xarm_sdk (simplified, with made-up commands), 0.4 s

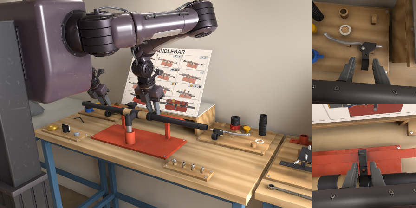R 464 -121 120, 29 0 -96, 0 -100 0, 24. L 567 257 76, 50 0 -86, -1 -100 -1, 35. Base. Camera -479 -784 545, 78 54 -32, 55 -83 -5
right.set_servo_cartesian([463.8, -120.6, 120.3, 180.0, -16.8, 0.0])
right.set_gripper_position(187)
left.set_servo_cartesian([567.1, 256.5, 75.6, -179.7, -30.2, -1.0])
left.set_gripper_position(273)
base.move(0.0, 0.0, 0.0)

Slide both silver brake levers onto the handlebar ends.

right.set_servo_cartesian([460.9, -121.9, 124.1, 179.6, -16.3, 0.2])
left.set_servo_cartesian([567.2, 256.3, 75.6, -179.6, -30.2, -1.1])
